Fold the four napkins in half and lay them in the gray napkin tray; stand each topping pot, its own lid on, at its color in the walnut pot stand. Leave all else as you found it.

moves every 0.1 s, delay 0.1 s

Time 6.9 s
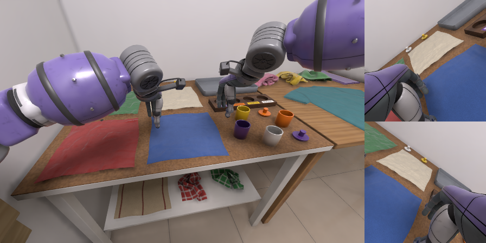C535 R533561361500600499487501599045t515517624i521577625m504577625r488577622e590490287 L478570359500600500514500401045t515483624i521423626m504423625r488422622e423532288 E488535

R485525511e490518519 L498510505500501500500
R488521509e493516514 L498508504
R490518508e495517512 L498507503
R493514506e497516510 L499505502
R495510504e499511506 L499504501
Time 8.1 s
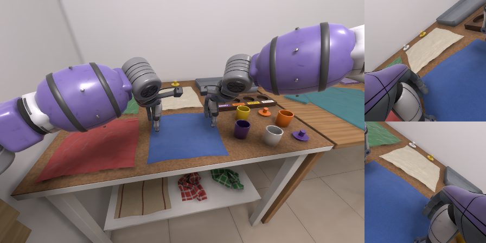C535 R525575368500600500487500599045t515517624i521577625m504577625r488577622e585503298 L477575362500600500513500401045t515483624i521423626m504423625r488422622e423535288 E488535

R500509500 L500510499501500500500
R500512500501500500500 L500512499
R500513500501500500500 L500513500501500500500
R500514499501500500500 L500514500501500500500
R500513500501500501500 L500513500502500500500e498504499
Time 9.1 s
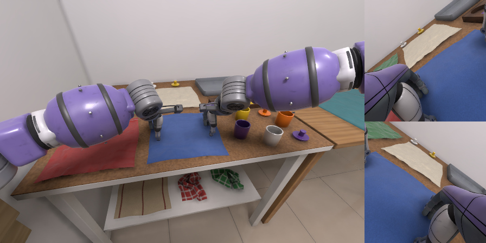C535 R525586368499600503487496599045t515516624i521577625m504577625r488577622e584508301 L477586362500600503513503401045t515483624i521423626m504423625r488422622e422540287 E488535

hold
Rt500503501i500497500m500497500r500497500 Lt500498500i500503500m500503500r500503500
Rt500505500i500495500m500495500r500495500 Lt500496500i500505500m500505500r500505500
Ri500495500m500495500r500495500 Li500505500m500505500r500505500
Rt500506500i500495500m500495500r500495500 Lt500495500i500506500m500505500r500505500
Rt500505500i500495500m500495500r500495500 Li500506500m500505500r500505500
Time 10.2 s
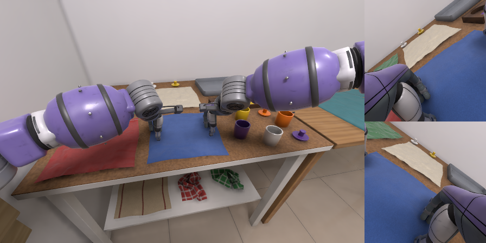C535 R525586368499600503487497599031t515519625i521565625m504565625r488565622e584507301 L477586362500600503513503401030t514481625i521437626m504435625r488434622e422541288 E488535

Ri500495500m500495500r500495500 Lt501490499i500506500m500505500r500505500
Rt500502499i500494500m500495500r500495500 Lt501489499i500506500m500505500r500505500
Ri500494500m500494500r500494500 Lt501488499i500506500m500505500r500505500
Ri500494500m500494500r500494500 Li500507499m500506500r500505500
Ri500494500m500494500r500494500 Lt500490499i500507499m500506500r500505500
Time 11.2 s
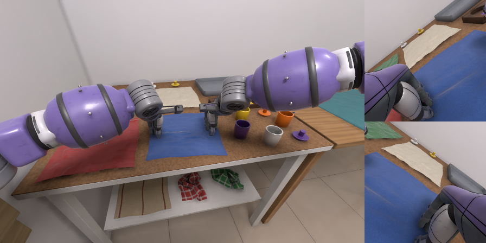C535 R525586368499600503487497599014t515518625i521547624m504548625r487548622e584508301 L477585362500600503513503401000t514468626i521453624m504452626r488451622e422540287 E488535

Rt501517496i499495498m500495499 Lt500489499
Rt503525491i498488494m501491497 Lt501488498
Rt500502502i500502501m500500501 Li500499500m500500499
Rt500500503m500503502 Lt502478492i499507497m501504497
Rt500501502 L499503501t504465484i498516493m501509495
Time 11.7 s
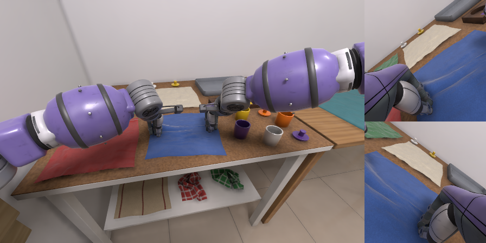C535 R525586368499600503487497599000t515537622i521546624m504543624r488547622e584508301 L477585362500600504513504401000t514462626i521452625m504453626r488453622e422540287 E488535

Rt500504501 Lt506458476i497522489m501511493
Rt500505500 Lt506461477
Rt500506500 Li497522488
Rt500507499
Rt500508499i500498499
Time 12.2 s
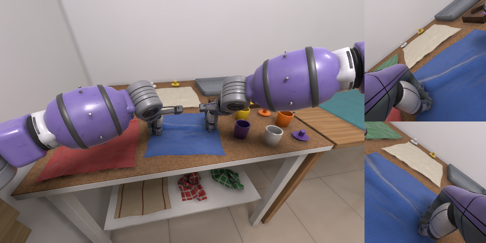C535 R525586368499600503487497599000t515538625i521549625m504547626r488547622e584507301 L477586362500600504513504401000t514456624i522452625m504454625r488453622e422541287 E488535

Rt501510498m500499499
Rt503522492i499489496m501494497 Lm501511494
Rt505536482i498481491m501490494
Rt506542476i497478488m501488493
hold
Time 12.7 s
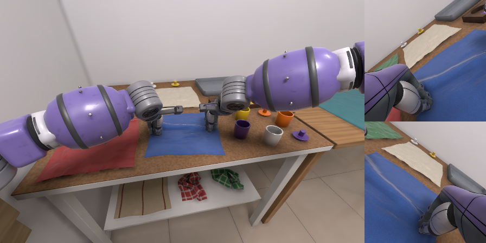C535 R525586368499600503487497599000t514542625i521548625m505546625r488547622e584507301 L477586362500600504513504401000t514455624i522451625m504454625r488453622e422541287 E488535

Rm500489493
Rt506537478
hold
hold
hold
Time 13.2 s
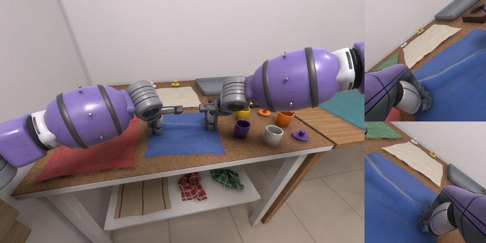C535 R525586368499600503487497599000t513546624i522549625m503546625r488547622e584508301 L477586362500600504513504401000t514455624i522451625m504454625r488453622e422541287 E488535

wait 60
R500497501 L500497502499500500500
R499493501499500499500 L500493504
R498489501498500500500m502490494 L500489505499500500500
R497488501498500500500e501499499 L500488505498500500500t507465479
R498489501e503504500 L500489505
R499492501499500500500t501497501i499501500m500505500r500504500e503504500 L500491505499500500500t501502501i499499500m500496500r500496500
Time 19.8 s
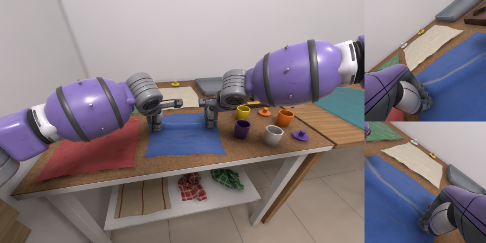C535 R525582368500600501487499599000t514546624i522549625m504546625r488547622e584506300 L477582363500600501513501401000t514454624i522451625m504454625r488453622e423538288 E488535

R500495501499500500500 L500495502t501503501i500497501m500495501
R500498500 Lt500503500
Rt502517493i499488495m500497498 Lt500495498i500503499m500499500
Rt503519492m500495498 Lt500496498i500503499
Rt502512496i499492497m500497499 Lt501497499
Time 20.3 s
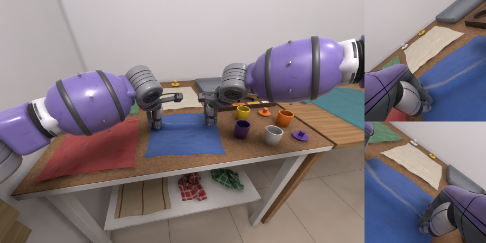C535 R524580368500600500487500599000t514544624i521551626m504550625r488551622e585507300 L477580365500600500513500401000t514458624i522448626m504449626r488449622e424537289 E488535

Rt502506498i499496499m501500500r500503500 Lt501500499i500499500m500498500r500497500
R500502500t501488501i500512502m499515502r499516502 L500502500t500514502i501486502m500490501r499487502
Rt501473502i501532502m499533503r500527501 Lt500532502i502469502m499471503r499468501
R500503500t501461500i502534500m499534501r500528500 L500503500t500536500i500469500m500470500r500467499
Rt500469499i500526498m501520498r501518499 Li498481498
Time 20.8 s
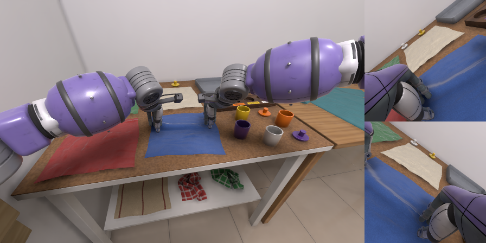C535 R524580368500600500487500599028t515528626i522569629m503573628r487572624e585507300 L477580365500600500513500401034t514478626i524427628m503430628r487427624e424537289 E488535

Ri499515497m501511498r500512499 Lt501511498i498489497m501486497r501489498
Ri499506498m501505499r500508499 Lm501492499
Rt500499500
Lt500501500
hold
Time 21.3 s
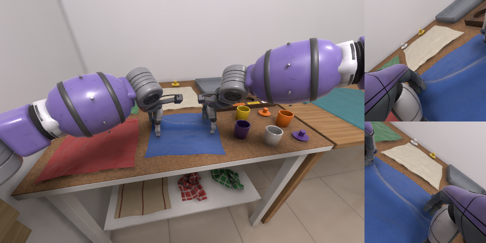C535 R524581368500600500487500599070t515504624i522589626m504589626r487589622e585508300 L477581365500600500513500401069t515495624i521411625m504411625r488410621e424538289 E488535

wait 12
R500502500 L500502500
R500504500 L500504500
R500507500 L500507500
R500508500 L500508500
R500508500 L500508500
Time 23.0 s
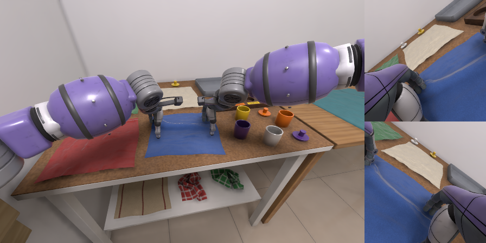C535 R524583368500600500487500599070t515504624i522589626m504589626r487590622e584508301 L477583365499600500513500401070t515496624i521411625m504411625r488410621e424538289 E488535

R500508500 L500508501
R500507500 L500507500
R500505501 L500505500
hold
hold
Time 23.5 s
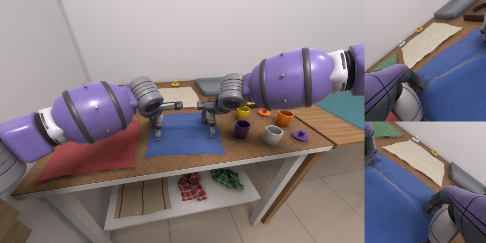C535 R524586369500600500487500599070t515504624i522589626m504589625r487590622e584510302 L477586365500600501513501401070t515496624i521411625m504411625r488410621e424541288 E488535

R500503500m500501500 L500502500
L500503500m499500500
hold
R501503500i499500499
Rt501500500 Lm500500501
Rm500502500 L500503500499500500500
R500503500t500503500i500497500m500498500r500498500 Lt501496500i500504500m500503500r500503500
Rt500508500i500491500m500491500r500492500 Lt500490500i500510500m500508500r500509500
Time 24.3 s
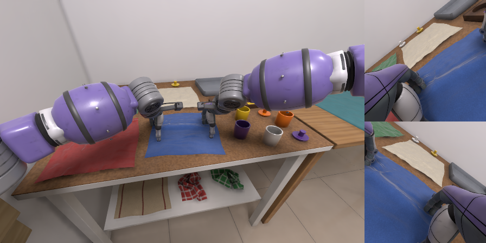C535 R524586369500600500487500599069t515505624i521589625m504589625r487590622e584510302 L477586365499600501513501401070t515496624i521411625m504411625r488410621e425541289 E488535

Rt500503500i500497500m500495500r500493500 Lt500497500i500503500m500505500r500507500
Rt501517499i500492500m500495500r500494500 Lt501483499i499508500m500506500r500505500
Rt502532495i500484499m500491499r500496500 Lt502468495i499515498m500511499r500503500
Rt504543490i500477497m500487498 Lt503458490i499522496m500515498r500503500
Rt504537489i500479496m500484498r500494500 Lt503465489i500521496m500516498r500507500
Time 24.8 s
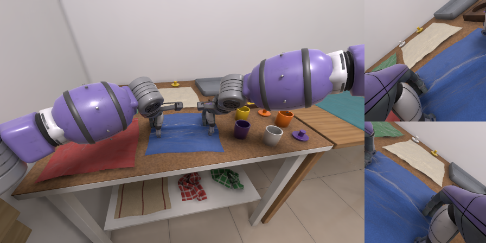C535 R524586369500600500487500599036t516526622i521573625m504582624r487581622e584510302 L477586365499600501513501401034t516472622i521427624m504418624r488419621e425541289 E488535

Rt501517495i500485497m500487499r500489500 Lt501486496m500514499r500511500
Rt499499502i500494499m500490500r500487500 L500501499t498530508i501484503m500498502r500501500
Rt498491505i500498500m500495501r500488500 Lt497539509i500479504m500492503
Rt498489505i500499501r500492500 Lt498531506i500483503m500490503
Rt499490504i500501501m500498501r500495499 Lt499512501i500489501m500492502
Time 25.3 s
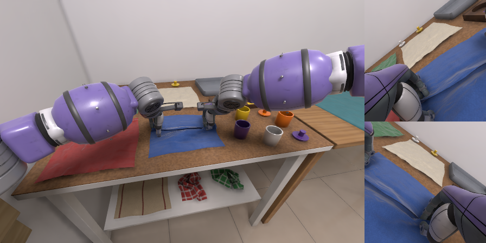C535 R524586369500600500487500599006t517543619i521560623m504567624r487565622e584510302 L477586365499600500513501401038t515479624i521427625m504426625r488423621e425541289 E488535

R500501501500500500500i500501501r500496499 L500501501500500500500i500492500m500493501
Rm500497500
R500501500r500498500 Lt500500501i500498500
Lt500499500i500503500m500495501
Ri500499500 Lt500498500i500505500
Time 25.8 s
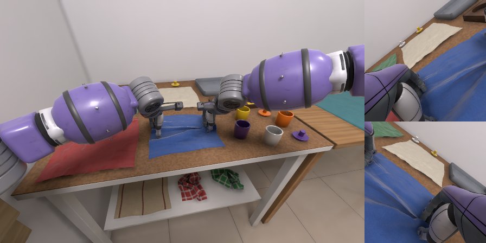C535 R524586369500600501487499599013t516535622i521561624m504566624r487560621e584510302 L477586365499600501513501401051t515486625i521419625m504421625r488423621e424541288 E488535

Lm500498501
Rt500498501i500501500m500499500 Lt500498500
R500502500t499497501 L500503500501500500500
R500503500t499497501i500502501 L500504500m500498501
Rt499496501 L500505500501500500500m500499501
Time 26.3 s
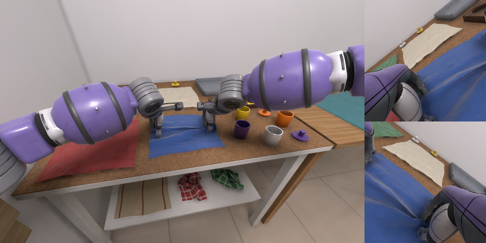C535 R524586369500600501487499599014t516534623i521561624m504566625r487560621e584510302 L477586365499600502513502401047t515484624i521423625m504421626r488423621e424541288 E488535

Rm500499501
Lm501500500
R500504500r500499500 Lt501499500m501500500
Rt500501500i500499500m500498500 Lt501497500i500503500m500504499r500503500
Rt501513496i500492498m500495499 L500505500500500500500t500495500i500505500m500506499r500505500
Rt503526490i499485495m501491497
Rt504532484i499482492m501488495r500499500 Li500505500m500505500r500505500
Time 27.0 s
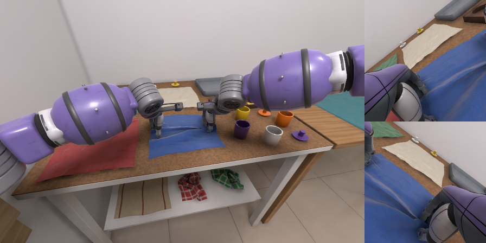C535 R524586369500600501487499599012t515536623i521559625m504565625r487559621e584510302 L477586365500600502513502401043t514483624i521426625m504424625r488425621e424541288 E488535

Rt503525487i499484493m501489496r500498500 L499505501t501495500i500504500m500505500r500505500
Rt504525487 Lt501495500i500505500m500505500r500505500
Ri500482492m500493498r500498500 Lt501494500i500505500m500505500r500505500
Rt504526486i501481492m500492498r500498500 Li500505500m500505500r500505500
Ri501480492m500492497r500498500 Lt500493500i500505500m500505500r500505500
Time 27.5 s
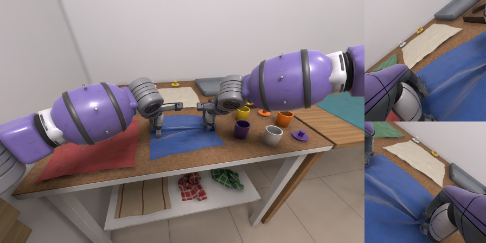C535 R524586369500600501487499599000t515544621i519558624m505558623r487557621e584510302 L477586365500600502513502401035t515482625i521433625m504432625r488433621e424541289 E488535

Rm500492497r500498500 Lt501492500i500505500m500505500r500505500
Rt503526485i499479491m500493497r500498500 Lt501491499i500505500m500505500r500505500
Rt504527485 Lt501490499i500505500m500505500r500505500
Ri502478490 Lt500490499i500505500m500505500r500505500
Ri504478491r500499500 Li500505500m500505500r500505500
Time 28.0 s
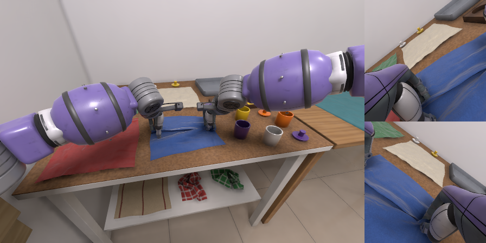C535 R524586369499600501487499599000t515545621i516558624m503554623r487553621e584510302 L477586365500600502513502401026t515481625i521441625m504440625r488441622e424541289 E488535

Ri502477490 Lt501489499i500505500m500505500r500505500
Rt503527485m501495498r500499500 Lt501488499i500506500m500505500r500505500
R500504501 Li500506500m500505500r500505500
Rr500499500 Lt501486499i500506499m500505500r500505500
Rt502528484i498476490m500496498 Lt501485499i500505499m500506500r500504500
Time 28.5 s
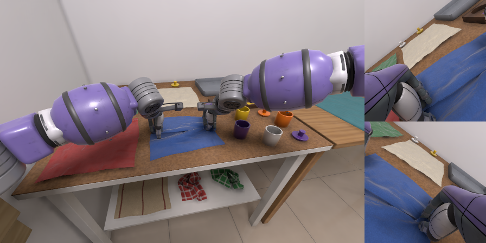C535 R525586369500600501487499599000t518545621i522558625m505551622r487552621e584510302 L477586364500600501513501401017t514480626i521448626m504448626r488449622e424541289 E488535

Lr500503500
Rm500495498r500499500 Lt501484498
Ri500475489 Lt501484498
Rt503529483r500499500 Lt501488498i500499500m500502499
Lt503475493i499508497m500506497
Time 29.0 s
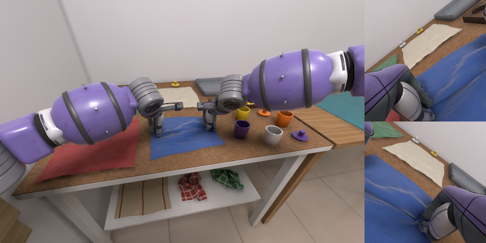C535 R524586369500600501487499599000t517545622i519557626m504550622r487551621e584510302 L477586365500600502513502401004t514473626i521455624m504453626r488453622e424541289 E488535

Rt503530483m500495498r500499500 Lt505461484i498515492m501509494
Lt506455477i497518489m501511493
Lt506457478
Ri499475489r500499500 Li497519489
hold
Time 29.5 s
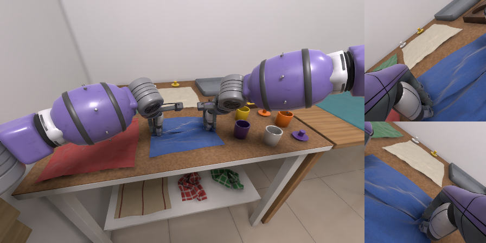C535 R524586369500600501487499599000t517545622i520557626m504550622r487550621e584510302 L477586365500600502513502401000t515468625i521456624m505456624r488453622e424541289 E488535

Rt503531482i499474488m501495497
Lt506457478
hold
hold
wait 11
Rt503529483i499476489m500497498r500501501 L499505502499500500500t505459479i497518490m500508495r500499500
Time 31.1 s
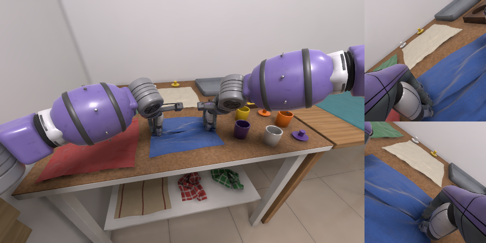C535 R524586369500600501487499599000t517545622i521557626m504549622r487549621e584510302 L477586365500600502513502401000t515468625i521456624m505456624r488453622e424541289 E488535

Rt500512495i500491497m500510503r499512503 L499505502498500500500t503473489i499504497m499495499r499490501
Rt498477504i501519502m500530505r498532503 Lt501502498i500478503m499476503r498472503
Rt498455503i501536500m500543504r500542500 Lt500522500i501462502m499460503r499465501
Rt498451501i500539499m500532501r501530498 Lt500530500i500467501m500468500r501477499
Rt499463498i500535497m500523499 Lt500523500i500471499m500475499
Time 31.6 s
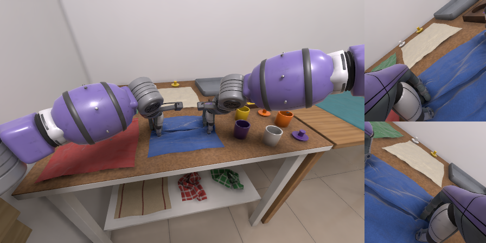C535 R524586369500600501487499599044t515520626i521577628m504582627r486586624e584510302 L477586365500600501513501401030t515477625i521432626m504431626r486423624e424541289 E488535

Rt500472495i500516496m500513498r501507498 Li499481497m500483498r501495498
Rt500480495i500502500 Lt500507500i499487498m500489499
Rt500491497i500496501m500510499 Lt500507500i500499500m500498500
Rt500506502m500510500 Lt500508501i501506502m500504502
Rt500511503 Li501507502m500506502
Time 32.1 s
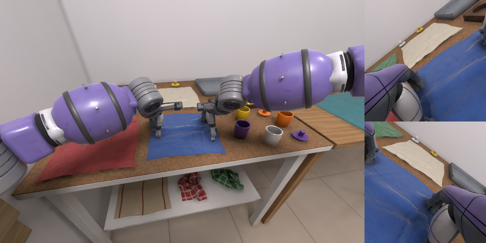C535 R524586369500600501487499599095t515486621i521597625m504594624r488597622e584510302 L477586365500600501513501401063t515488624i521409624m504410624r487415621e424541289 E488535

Rm501508500 Lt499508501i500505501m500505501
Rt500506501m501508500 Lt500501500i500501500m500501500r500502500
Rt500505501m501507501 Lt500491500i500504500m500502500r500503500
Rt500505501 Lt501482498i500508500m500504499
Rt500505501 Lt501476496i500511499m500506499
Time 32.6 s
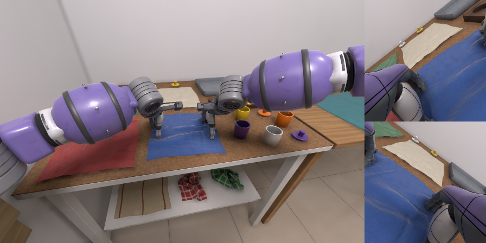C535 R524586369500600501487499599086t515496624i521596625m504597625r488597622e584510302 L477586365500600501513501401061t515490625i521417625m504412625r487417621e424541289 E488535

R500503502t500505501m500505501 Lt501480497m500507499r500503500
Lt501490499i500507499m500506500r500507500
Lt500501501i500505500m500506500r500508500
Lt499504501r500507500
Rm500505500 Lt499504501
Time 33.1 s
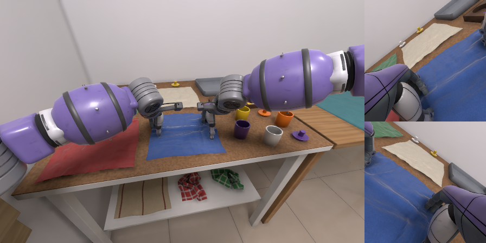C535 R524586369500600501487499599083t515499625i521596625m504597625r488597622e584510302 L477586365500600501513501401033t516471623i521427625m504419625r487425622e424541289 E488535

Lt500504501r500503500
Li500500501
Rt501502500 Lt500504501m500502501
Rm500504500 Lr500501500
L500503500r500501500
Rt501501500 Lm500502500r500502500
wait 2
Rt500495500i500505500m500510500r500505500 Lt500503501i500498500m500499500r500498500
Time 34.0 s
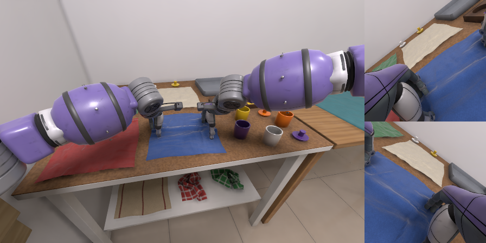C535 R524586369500600501487499599083t515499624i521596625m504596625r488597622e584510302 L477586365500600501513501401036t515476624i521427626m504423625r487431621e424541288 E488535

Rt501489498i500507500m500517499r500510500 Lt500512501i500490500m500493500r500488501
Rt501487498m500518499 L500503500t500521501i500482500m500486500r500480501
Rt500490497i500504499m500516498 Lt500525500i500481500m500484500
Rt500498499 Lt499524499i500487499m500487499r500486499
Rt499502501 Lt499521498i500495500m500495500
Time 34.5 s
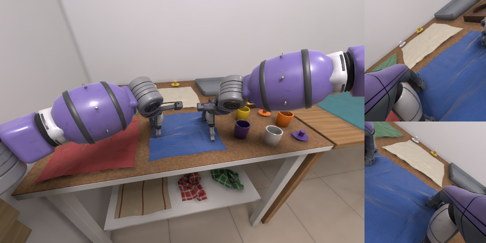C535 R524587369500600501487499599096t515485622i521604625m504612625r488606622e584510302 L477586365500600501513501401066t516490625i521408626m504408625r487411623e424541288 E488535

Ri500502499m500502499 Lt499518498i500499500
Ri500503499m500493501 Lt499515498
Rm500491502 Lt500505499
Ri500504499 Lt500492501i500501500m500502500r500504500
Rt500502500m500493501 Lt500483502i500504500m500504500r500505500
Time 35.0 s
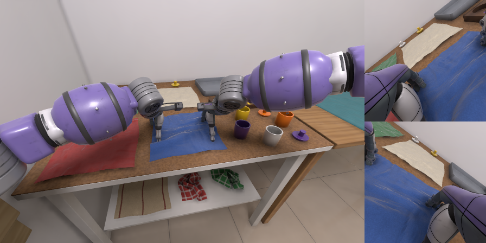C535 R524587369500600501487499599096t515487623i521606624m504612624r488606622e584510302 L477586365500600501513501401088t515508623i521406626m504404625r487405622e424541288 E488535

Rt501502501i500501500m500492502 Lt501479502i500508501m500506500
Ri500501500 Lr500503500
Ri500499500m500492502 Lt501490500i500503500r500503500
Ri500499500 Lt500495500r500503500
Rm500491501 Lt500498500i500500499m500501500r500503500
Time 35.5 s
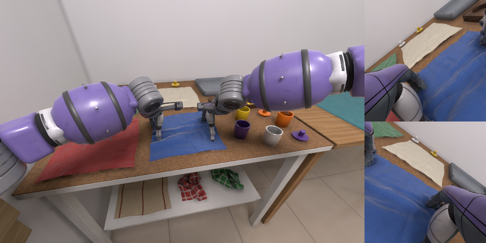C535 R524586369500600501487499599096t515488623i521604625m504609625r488606622e584510302 L477586365500600501513501401068t515494625i521412626m504410625r487412622e424541288 E488535

Li500501500m500502500r500503500
R500501500i500505498m499492501 L500501500t500499500r500503500
R500498500m499493501 L500498500500499500500i500499500
R500494501499499500500 L500494500
R500490501500498500500t500499500i500504499 L501490499500498500500
R499488502500498500500m501504500 L501490499t500506500i500495500m500495501r500490500
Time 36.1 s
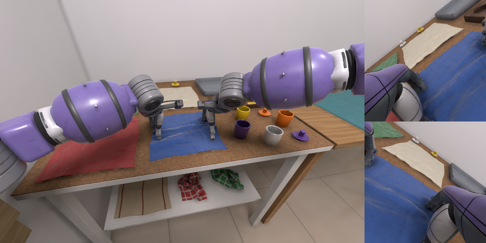C535 R524585369500600500486500599096t516489623i521603625m503601626r488606622e584509301 L477584364500600500514500401067t515494625i521412626m504412625r487416622e425540288 E488535

R499490502500498500500m501505500 L501491499499498500500t500507500i500494500m500494501r500489500
R500493502m500505500 L500493500m500495500
R500497500m500502499
hold
R500500500
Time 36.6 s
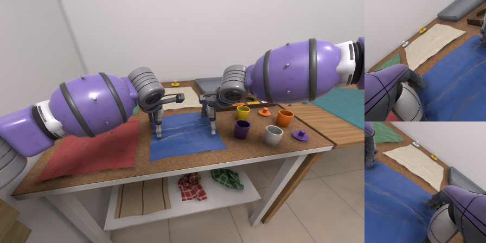C535 R524581370500600501484499599096t515488623i521606624m504606625r488606622e584508301 L477581364500600499517499401080t515501625i521406626m504406625r487405622e425538289 E488535

hold
Rt500506501i500495501m500498500r500499500 Li500501500m500502500r500502500
Rt500512501i500489501m500492500r500493500 L501500500t500494500i500506500m500507500r500507500
R500500501t500516501i500485501m500487500r500488500 Lt500489500i500511500m500512500r500512500
R500500502500499500500t499513500i500488500m500487500r500489500 L501500499500499500500i500511500m500512500r500512500
R500500503t499513500i500488500m500487500r500488500 L502500498t500490500i500511500m500512500r500512500
R500500504500499500500t500513500i500488500m500488500r500488500 L502500498500499500500t500491500i500504500m500505500r500505500
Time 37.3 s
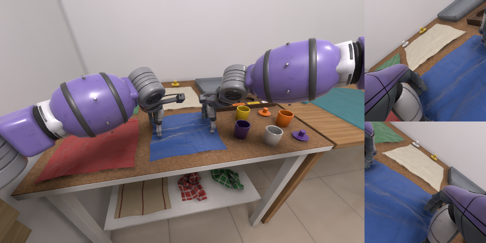C535 R524581370500600501483499599073t515504624i521590625m504593625r488595622e584508301 L478581364500600499517499401060t515492625i521416626m504417625r487417622e426538289 E488535

R500500504t500507500i500488500m500488500r500488500 L502500499t500492500i500505500m500504500r500504500
R500500504500499500500t500505500i500495500m500490500r500488500 L502500499500499500500t500498500i500504500m500502500
R500500504t500503500i500496500m500495500r500495500 L502500498i500501500m500501500
R500500504500499500500m500497500r500496500 L502500498500499500500t501493498i500505499m500503499
R500500504t500499500i500499500m500500501 L502500499t500499500i500502500m500501500
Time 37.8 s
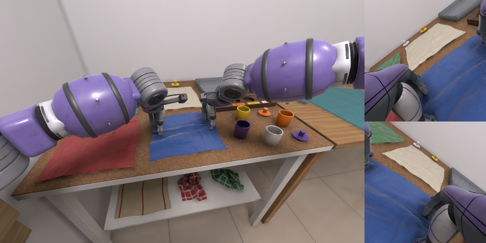C535 R524581372500600501482499598046t515516624i521577625m504577625r488578622e583508301 L479581363500600499519499402045t515484625i521424626m504424625r488424622e426538289 E488535

R501500503500499500500t500507499i500495499m500497500 L502500499500499500500t500499500i500501500
Rt500501500i500499500m499500500
R500500501t500507499i500496499m500498499 Li500499500
Rt500499500i500502500m500501500
hold
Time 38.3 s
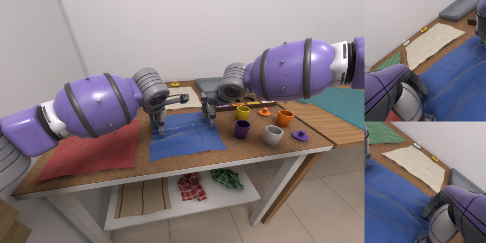C535 R524581373500600501480499598039t515520624i521573625m504575625r488576622e583508302 L479581363500600499520499402041t515482624i521425625m504425625r488424622e426538289 E488535

hold
hold
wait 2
R501502500 L500502500
R501503500 L500504500
R500505500 L500506500
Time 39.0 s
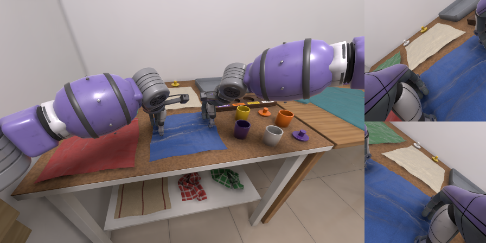C535 R524581374500600501480499598041t515519624i521575625m504576625r488576622e583509302 L480581363500600500520499402042t515482624i521425625m504425625r488424622e427539289 E488535

R499507500 L500506500
R500508501 L500507500
R500508501 L500508501
R500507501 L500508501
R500507500 L500507501
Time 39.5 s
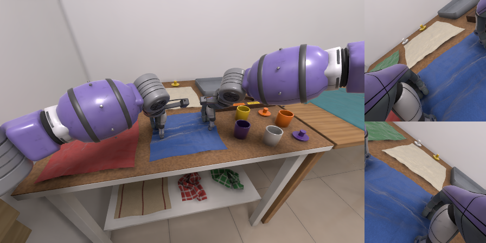C535 R524585374500600501480499598041t515519624i521575625m504576625r488576622e582510302 L480585363500600499520499402042t515482624i521425625m504425625r488424622e427541289 E488535

R500506500 L500506500
R500505500 L500505500m500499500
hold
R500505500500500500500t500499501
Rm500499500 Li500499500
Rt501499501
Rt501502500i500499500m500497500r500497500 Lt500497500i500502500m500502500r500503500
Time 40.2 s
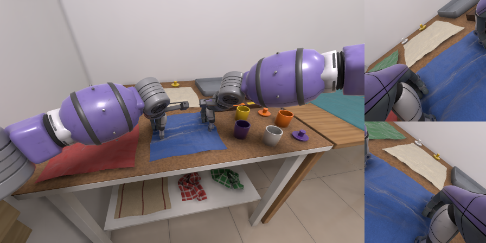C535 R524586374500600501480499598041t514519624i521575625m504575625r488576622e582511303 L480586363500600500520500402041t515481624i521425625m504425625r488424622e427542289 E488535

Rt501504500i500496500m500495500r500495500 Lt500495500i500504500m500504500r500505500
Rr500495500 Lr500505500
Rt501504500i500496500m500495500r500495500 Lt500494500i500505500m500504500r500505500
Rt501505500i500497500m500495500r500495500 Lm500504501r500505500
Ri500497500m500495500r500495500 Lt500494500i500503500m500504501r500505500
